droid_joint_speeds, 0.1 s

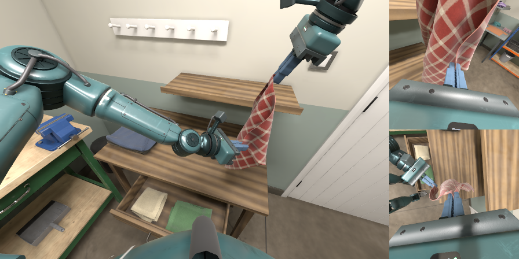R joints 128 47 -103 92 -64 82 -35, 501 -193 1301, 27 27 -93, 96 -19 22, 2. L joints 105 14 -125 109 162 22 -56, 447 -136 1093, 36 -84 -40, -92 -40 0, 2. Torso joints 501. Base. Head 3 40. Camera 114 4 1438, 76 4 -64, 5 -100 0

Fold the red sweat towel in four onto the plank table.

[0.01, 0.20, 0.01, 0.26, -0.07, -0.20, 0.13, 1.00, 0.17, 0.20, -0.09, -0.06, -0.42, -0.61, 0.43, 1.00, 0.011, 0.000, 0.000, 0.00, 0.00, 0.00]
